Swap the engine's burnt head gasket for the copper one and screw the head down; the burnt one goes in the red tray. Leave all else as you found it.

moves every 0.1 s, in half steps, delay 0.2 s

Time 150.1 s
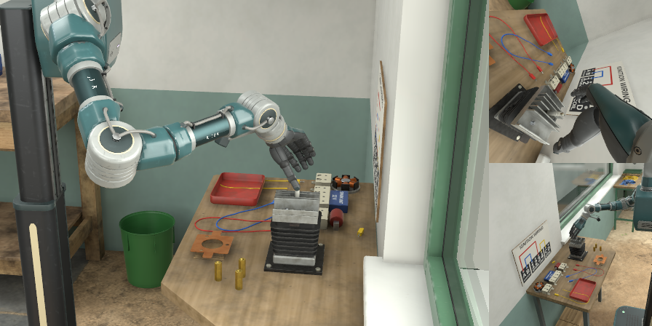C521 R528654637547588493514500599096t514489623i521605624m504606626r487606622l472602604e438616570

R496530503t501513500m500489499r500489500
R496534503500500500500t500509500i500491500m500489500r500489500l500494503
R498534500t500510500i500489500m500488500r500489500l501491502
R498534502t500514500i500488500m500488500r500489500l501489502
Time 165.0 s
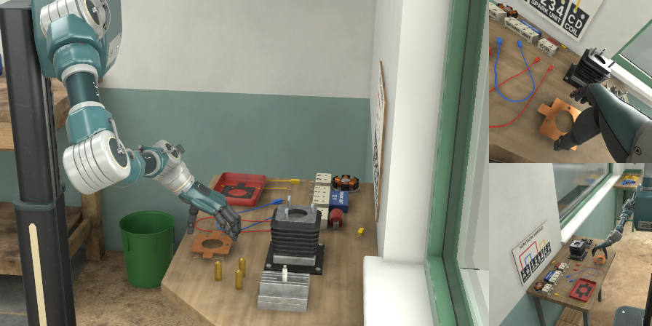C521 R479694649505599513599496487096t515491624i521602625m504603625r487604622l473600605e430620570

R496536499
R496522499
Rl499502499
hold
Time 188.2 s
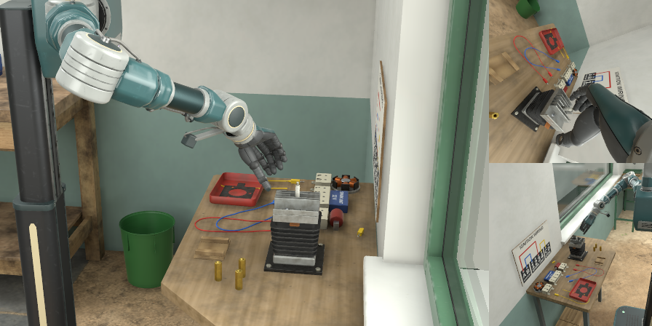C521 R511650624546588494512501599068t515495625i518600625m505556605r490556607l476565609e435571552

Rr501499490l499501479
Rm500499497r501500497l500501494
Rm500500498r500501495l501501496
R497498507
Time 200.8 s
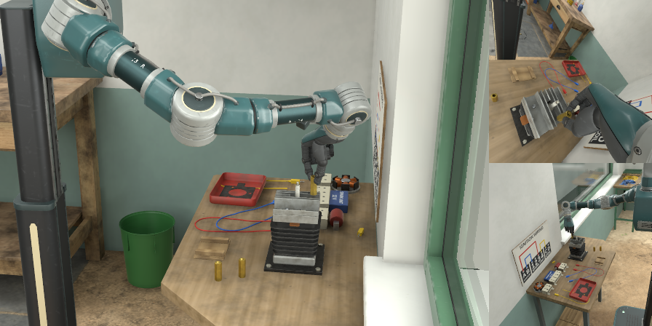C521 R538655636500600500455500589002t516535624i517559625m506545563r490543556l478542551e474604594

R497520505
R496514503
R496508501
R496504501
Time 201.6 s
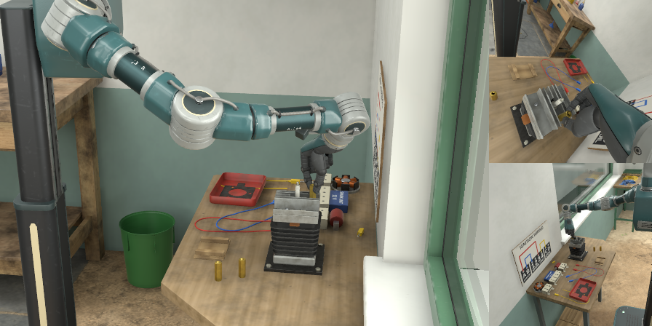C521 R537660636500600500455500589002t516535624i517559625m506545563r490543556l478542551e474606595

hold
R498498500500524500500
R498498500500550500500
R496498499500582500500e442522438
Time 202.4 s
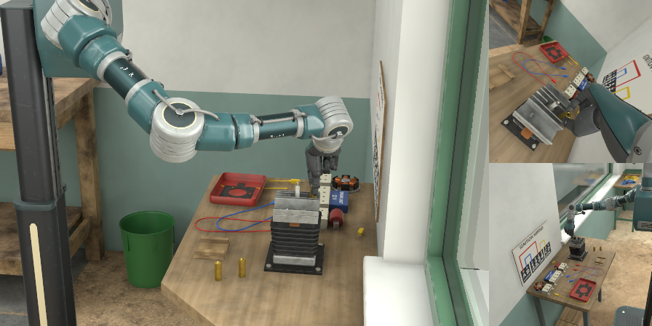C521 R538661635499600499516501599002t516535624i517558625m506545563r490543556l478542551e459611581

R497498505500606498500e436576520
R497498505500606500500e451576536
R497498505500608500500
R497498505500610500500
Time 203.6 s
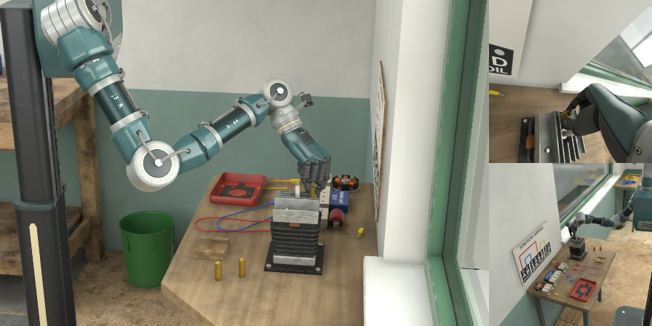C521 R537660636501600501567500425002t516536624i517559625m506545563r490543556l478542551e452637613

hold
R499498504500492502500t503513496i501486496
R499496504505478505500t501505498i500494498
R500496502505438507500t500499500i501500500
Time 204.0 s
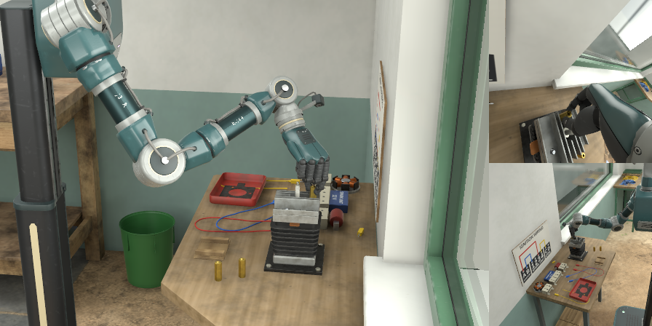C521 R537660636500600500560500420002t516536624i517559625m506545563r490543556l478542551e453637614

R502498502505400509500i501501499e478480412
R500498502503380508500t500498500i501501499
R500498502503376504500t500498500i500501500
R498498502501376496500i500501500
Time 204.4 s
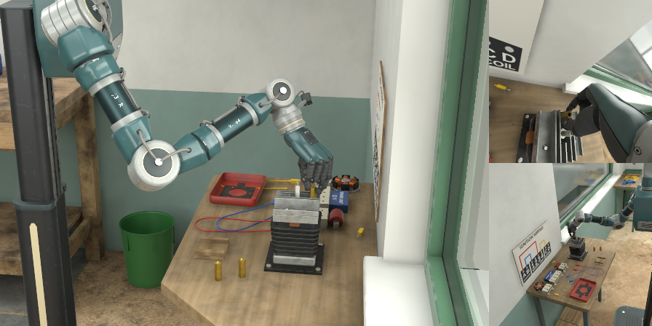C521 R537660636493600502591507459005t516534624i517562625m506545563r490543556l478542551e449634600

R498498500503378491500i499500500
R498500500505384491500i500499500
R500498500507388493500t499498500i499500500m500499505r500498503l501498503
R498500502507388495500i499501500m500499506r500497504l500499503e544440471
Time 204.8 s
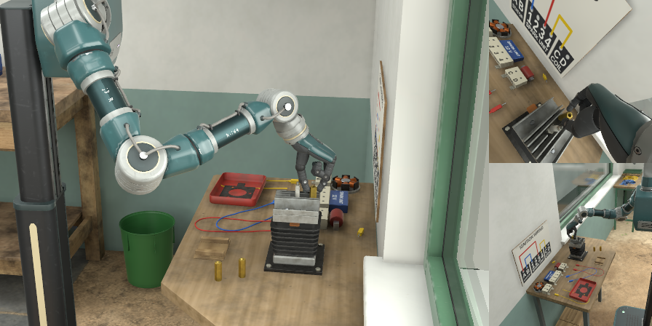C521 R537660636496600497590505543007t516532624i516563625m506545563r490543556l478542551e448625585

R500500502506386497500t499498500m500501504l500500503e563436490
R502498498502386500500m500500502r500500502l500500502
R498498502502380500500m500500502r500500502
R497498507502376500500r500500502l500500502
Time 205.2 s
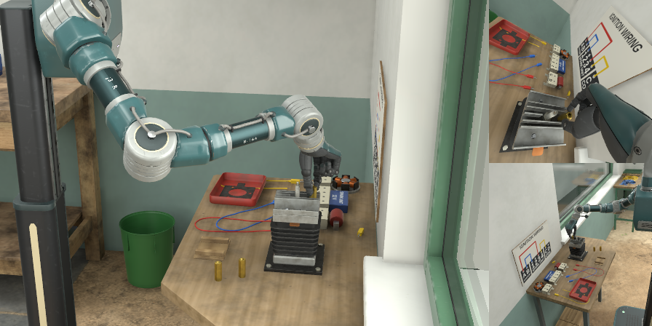C521 R538661635500600499533501595009t515530624i516564625m507544568r490540560l478541555e459614583

R497498505500374500500m500500502r500500502l500500502
R496498503500398500500m500500502r500500502
R494496503498444502500m500500502r500500502
Rm500500502r500500502l501500501
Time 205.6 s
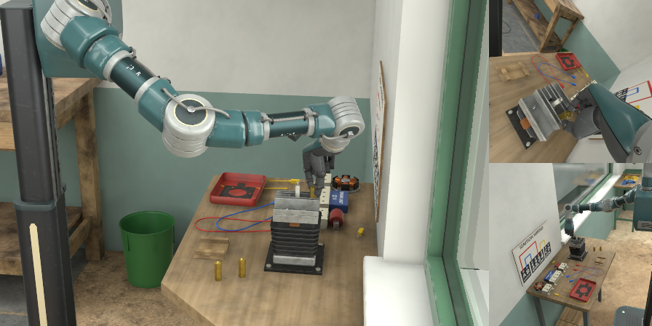C521 R538660636501600501444499583009t515530624i516564625m507544570r490540563l478541557e476606599

R496498499498498500500m500500502r500500502
Ri500501500m500500502r500500502
Rl500499501
Rm499500501
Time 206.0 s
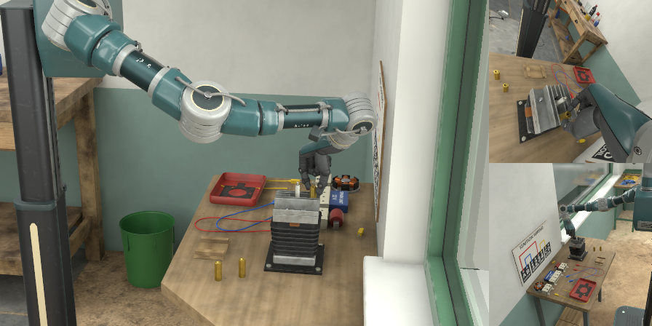C521 R537660635500600501438499578009t515530624i516564625m507544573r490540565l478541558e478605601

hold
R496500503m500500501
Rl501499501
hold
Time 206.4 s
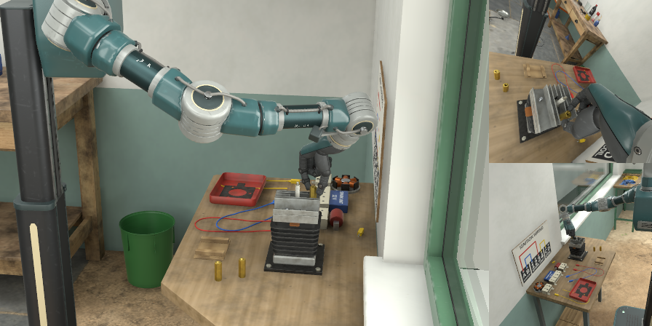C521 R538661636500600500438500578010t515530624i516565625m506544574r490540566l479539560e478605601

hold
Rt500504500i500497500
R496498503500504500500
R496498503500506500500t500504500i500497500
R496500501500510500500t500504500i500496500
R496498501500528498500t500499500
R498498500500554498500t500500499
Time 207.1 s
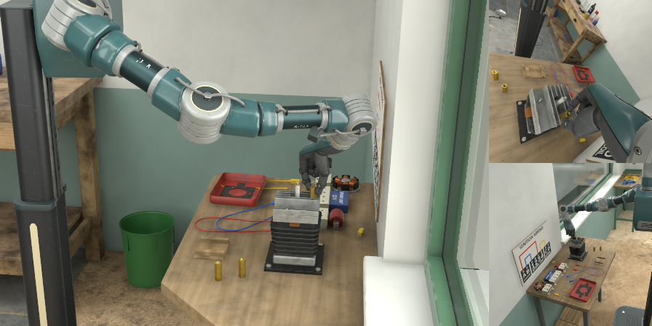C521 R538661636500600500440499580005t515533624i516562625m506544574r490540566l479539560e477605600

R498498500500586500500t501507498i501495498m500500499r500500499l500500499e442532436
R498500500500610500500t502514496i502489496m500500497r500500497l500500497
R496498501500622500500t502518494i502485494l501500497
R494498501500620500500m500500497r500500497
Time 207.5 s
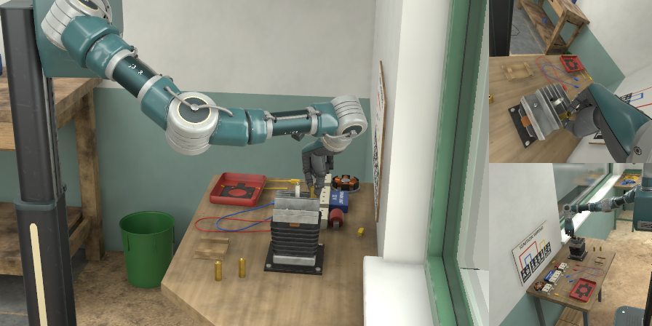C521 R538661636500600500481500598003t514534624i516559625m507544574r490540566l479539559e466611588

R494498503500614500500t504515495m500500497r500500497l501501497e427530461
R495496505500606498500t506514496m500500497
R495496505500602498500m500500497r500500497l500500498
R495498507502602498500t506515495m500500497r500500497l500500498
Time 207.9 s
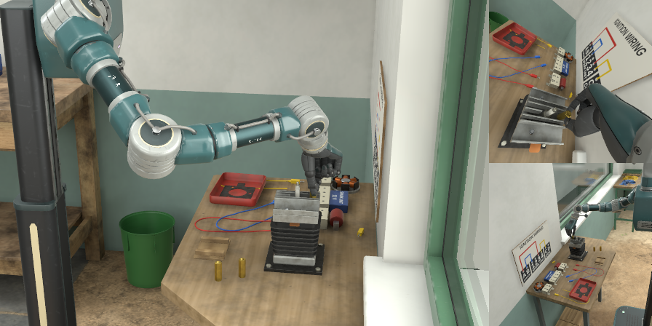C521 R538661635499600499560501580000t512536623i516559625m507544570r490540562l479540555e451618579

R495498507502606498500
R495498509500614500500m500500497r500501498l500501498
R497498509498622500500
R497498509498626500500t506514495m500500497r500501498
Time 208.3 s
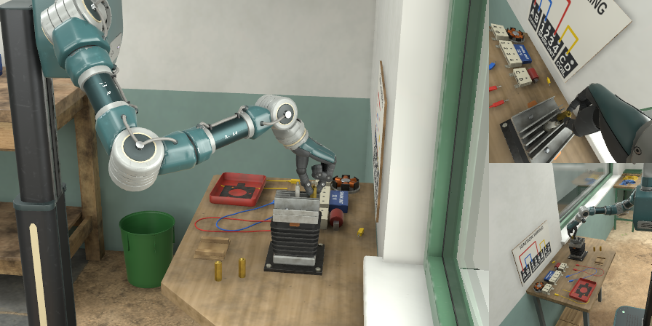C521 R537661635500600500598500520000t513536624i516559625m507544567r490540559l479540553e446626585

R497498509500628500500
R497498509500628500500m500501498r500501499l500501499
R497498509498618500500
R497498509496576501500
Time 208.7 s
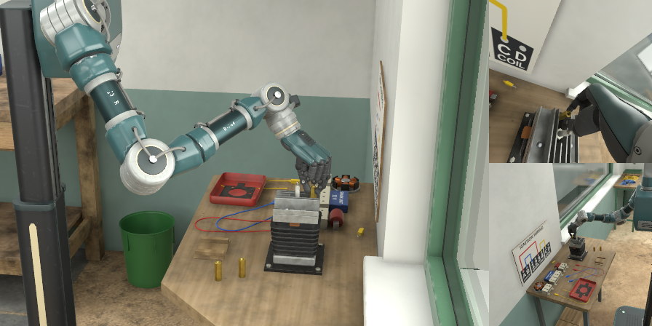C521 R537661635500600501570501428000t513536624i516559625m507544563r490541557l478541551e453635607

Rt507514495r499502499
R499496506498506502500
hold
hold
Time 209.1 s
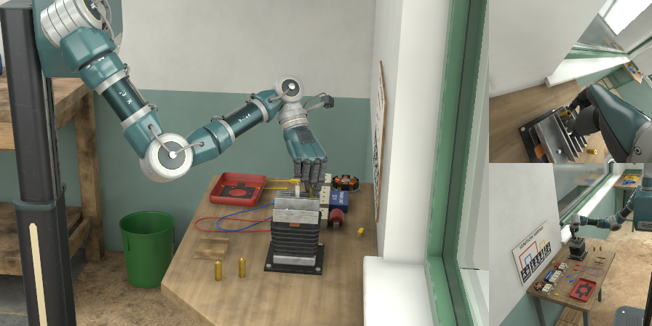C521 R536661636500600500542500409000t514537623i516559625m507545563r490542556l478542551e457635617

R499498504500500500500
hold
hold
hold
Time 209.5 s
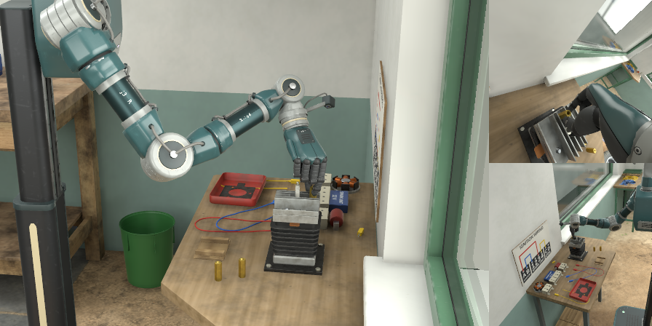C521 R536661636500600500541500409000t515537623i516559625m507545563r490543556l478542551e457635617

R501498506500490500500t504512496i502488496
R503496506502476502500t502505499i501495499
R505496505505436505500t500499500i500501500
R507498503507398507500t500499500
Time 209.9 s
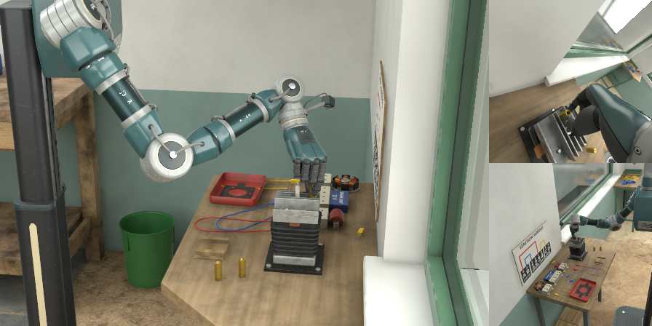C521 R536661636500600501547501412001t515536624i516560625m507545563r490543556l478542551e456635615

R505498503505376507500t501499500i500500499e467478394
R500498502503374508500t501499500i500501500
R499498504502372502500i500501500
R499498504501374496500t500500499
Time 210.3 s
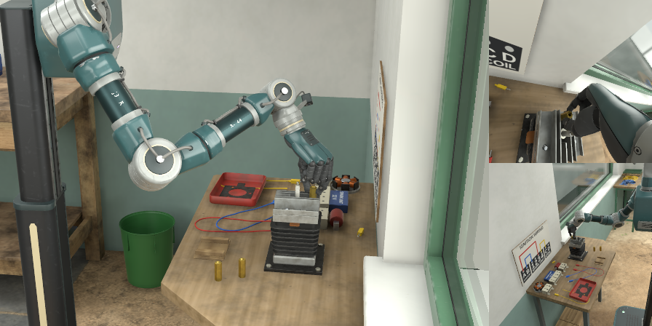C521 R537661636492600501595508471005t515534624i515562625m507545563r490543556l478542551e450631597

R498498502503382491500
R500498500505390491500i500499500
R500498500505392491500
R500500500505394495500e534458485
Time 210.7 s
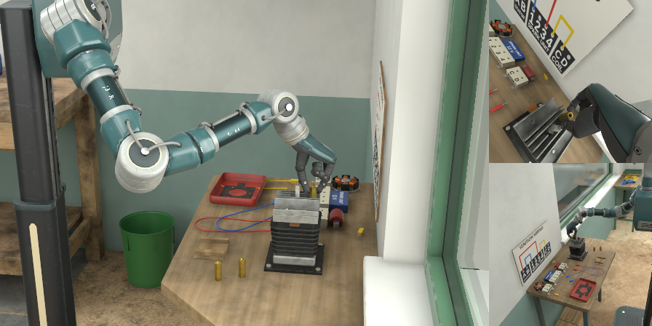C521 R537661636496600498586504551006t515533623i516562625m507545563r490543556l478542551e448623583

R500498500504394497500
R500498500504392499500
R499498504504402499500t499502500
R497498505502442500500
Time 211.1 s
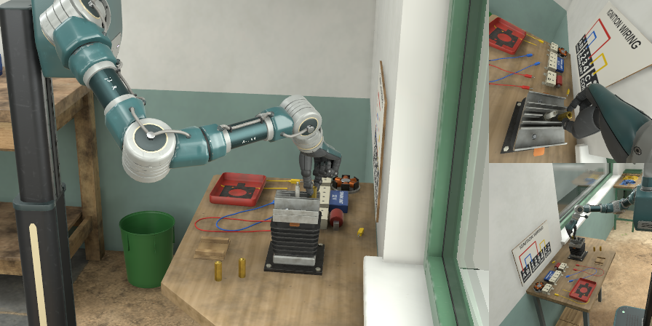C521 R537661635500600499537501593006t515533623i516562625m507545562r490543556l478542551e458616584

R496498503500478500500t500501500
hold
hold
R498498502500502498500t500498501i500498501m499499512r500497510l501497509
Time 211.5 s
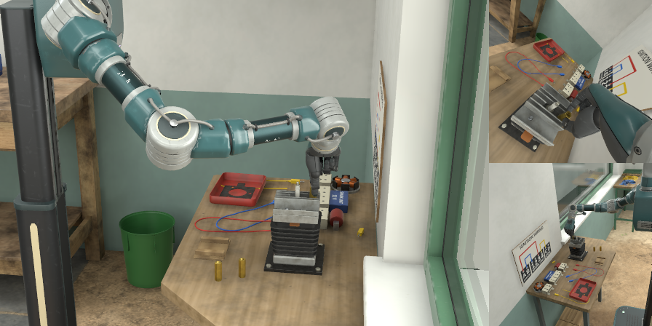C521 R537661636500600500502500600006t515533624i516562625m507545562r490543556l478542551e463614587

R498498502500504498500i500497501
R496500501498506500500i500496500
R496500501498512500500t501506499i501495498m500500502r500500502l500500501
R498500500500530500500t501513497i502489496m500500498r500501498l500501498
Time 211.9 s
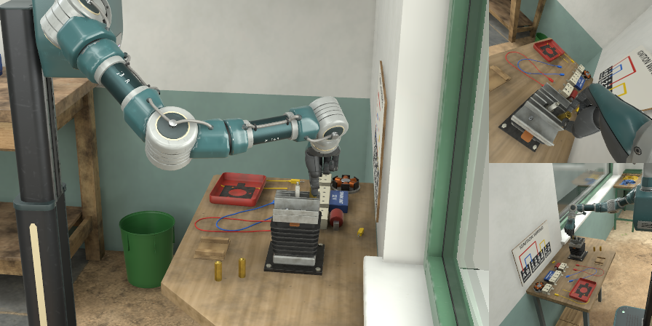C521 R538661636501600500504500600006t515531624i516560626m506544573r490540565l479539559e462614587

R498498500500552500500t502518495i503484494m500500497r500500497l501500497
R496498501500578500500t502517494i503484494m500500497r500500497l501501497
R496498501500594500500m500500497r500500497e441528475
R496498503500602500500m500500497r500500497l501501498
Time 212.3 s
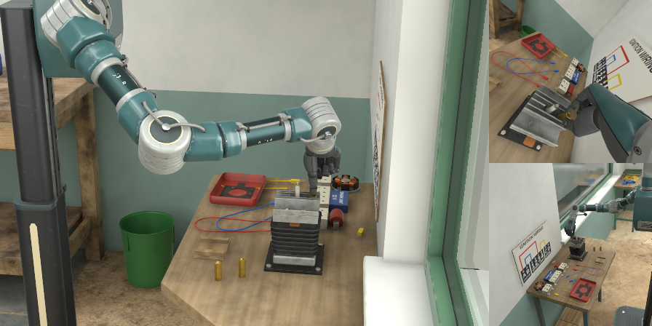C521 R537661636500600500530500595002t515535624i516559625m506544572r490540563l479539557e455616582

R498498502500606500500m500500497r500500497l500500498
R499498504500608498500i501483493m500500497l500500498e471540521
R497498505500612498500t504515495m500500497r500501497l500500498
R497496505500618500500
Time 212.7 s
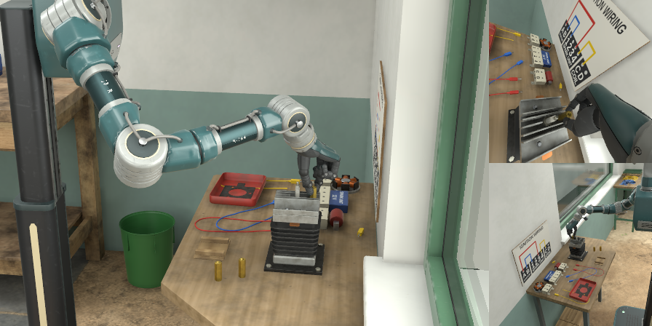C521 R537661635499600500586501552001t514535624i518559625m506544568r490540560l479540554e446623582

R498498502498624500500i503484494m500500497r500501498l500501498
R498498502498626500500
R497498505498626500500
R497498505498626502500m500501498r500501499l500501499
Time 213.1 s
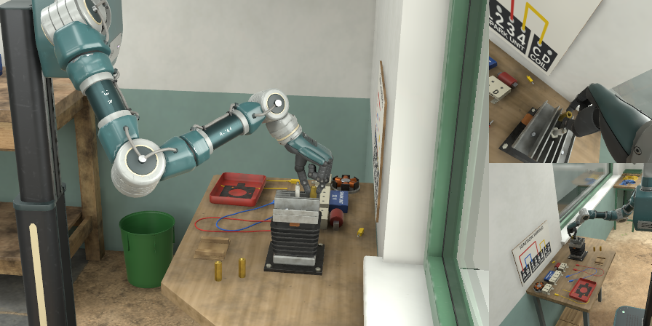C521 R537661636500600501592500461002t515535624i517558625m506544564r490541557l478541552e448634599

R497498505498618502500e556498613
R497498507498602502500
R497498507498560502500
R497498505498522502500
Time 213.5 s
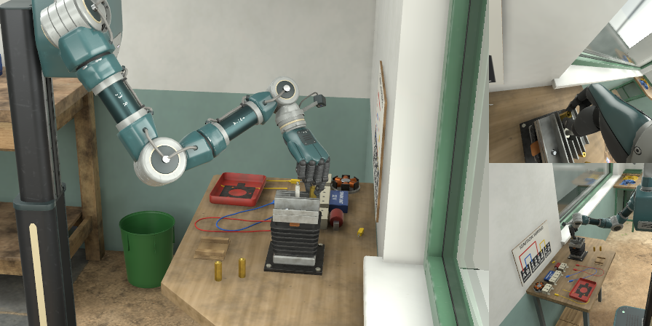C521 R537661636500600501542500409002t514535624i517558625m506545562r490542556l478542551e457635621

hold
R497498505
R497498505500500500500
Rt504515495r500501500
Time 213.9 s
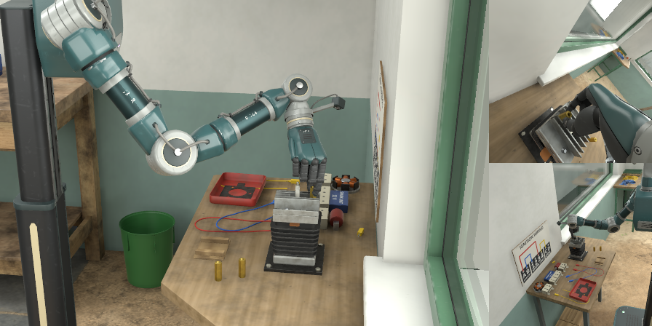C521 R537661636500600500525500403002t515535624i517558625m506545562r490542556l478542551e459635624

R497498505500496500500t502507498i500492498
R497498505500488500500t499500500i500501500r500499500
R499498504502456502500t499499500r500499500
R500498502505414503500t500498500i501501499
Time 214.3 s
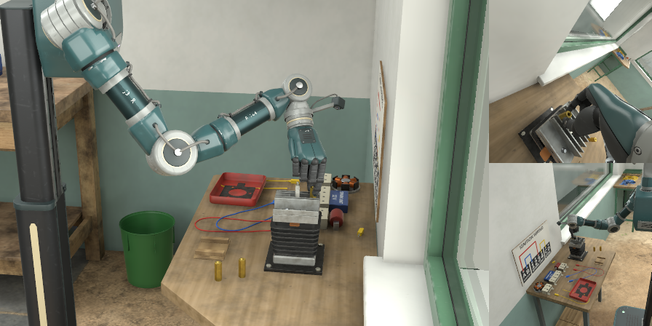C521 R537661636500600500527500404003t515535624i517560626m506545562r490543556l478542551e458635623

R500498498507386505500t500497500i500500499
R500498498507378507500t500496500i500501500e463488392
R500498502505378507500i500501500
R501498504503376504500
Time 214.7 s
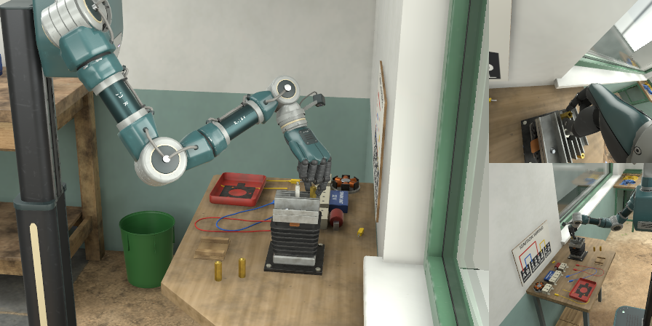C521 R537661636494600502584506446008t515532624i517563625m506545562r490542556l478542551e451635606

R499498504502376498500i499501500m500499505r500498502l500499501
R498498500503376491500m500499506r500498503
R498498498505380491500m500499507r500499506l501498505
R498498498507388491500i499500500m500498504r500500504l501499504
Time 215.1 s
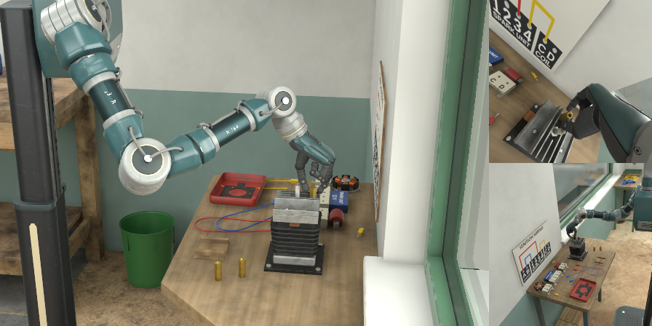C521 R537661636493600498598507519009t515530624i517564625m506544565r490541557l478541551e447628588

R498500502507390495500m500499504r500499503e538444470
R498500502506390497500r500500502l500500502e558436485
R502496498504388499500m500500502r500500502
R500498500502384500500m500500502r500500502l500500502
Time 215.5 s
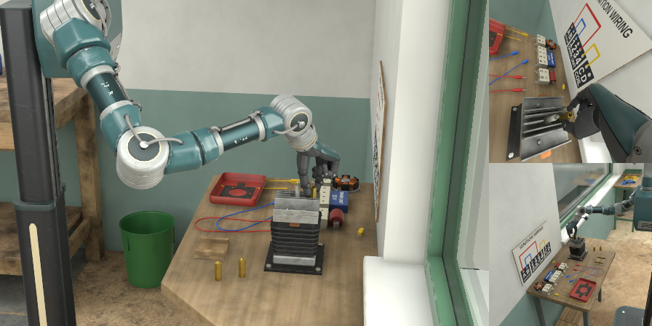C521 R537661636499600498554502584009t515530624i516564626m506542571r491539562l479540556e454617581

R499498504502384500500m500501502r500500502l500500502
R499496504502404500500
R496496503500430502500r500501501l500500501
R494498501498462500500l501500501
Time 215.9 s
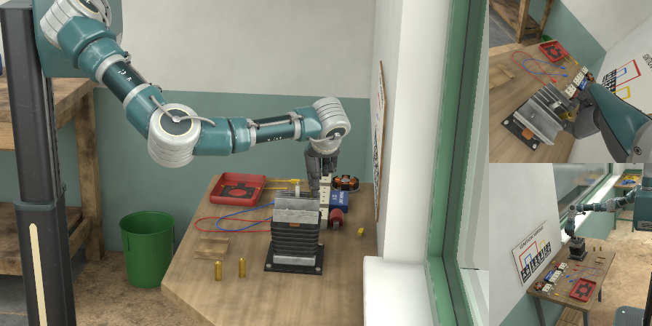C521 R537661636501600500478500597009t515530624i516564626m506543574r491540565l478540558e470610592

R496498501
R498498500500498500500
hold
hold
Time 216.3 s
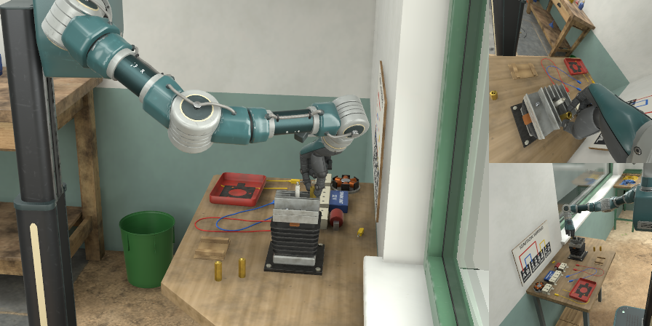C521 R537661635500600500455500589009t515530624i516564626m506543574r491540566l479540559e473608596

R499498504498502500500t500502500i500496500
R501498504498504500500t500504500i500495500
R500498502500506500500i500494500
R498500502500512500500t500503501
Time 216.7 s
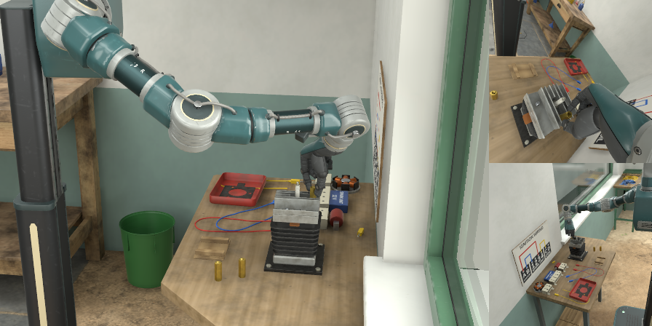C521 R537661636500600500456500590007t515531624i516562626m506543574r491540566l479540559e473608596

R496500501500530500500t501500500
R496498501500554500500t501506498i502492497m500500499l500500499
R498500498500586500500t501513495i502487495m500500497r499500497l500500497e438526439
R498498498498610500500t502516494i503484493
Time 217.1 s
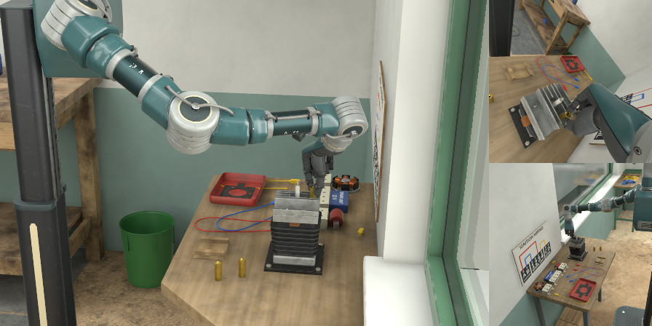C521 R538661636500600500470500595004t515533625i516559626m506543574r491540566l479540559e469610592

R496496501500616500500m500500497r500500497
R496496503500612498500i503484494m500500497r500500497l501500498e423546473
R496496503500610498500m500500497l501501498
R496496503500608498500m500500497r500500497l500501498e448546506
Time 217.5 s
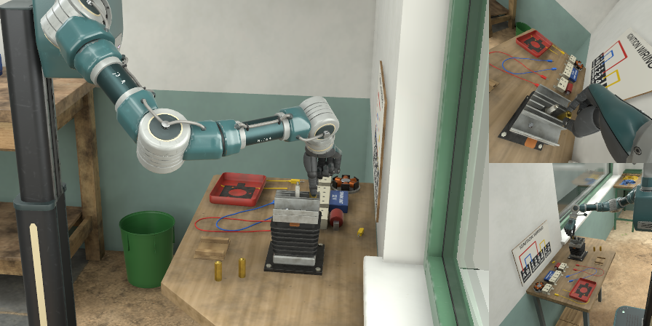C521 R538661635499600499551501586001t514535623i517558625m506544570r490540562l479540556e454617581

R496496503500608498500
R497496505500614498500t504514495m500500497r500501497l500500498
R497496505500620500500
R497496505500624500500m500500497r500501498l500501498
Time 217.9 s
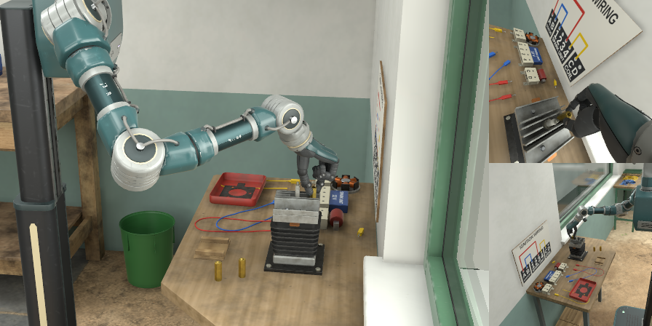C521 R537661635499600500593501536001t514535623i517558625m506544567r490540559l479541554e445626585

R497496507500626500500
R497496507498626500500
R497496507498626500500t505515495m500501499r499501499
R497496507498622500500
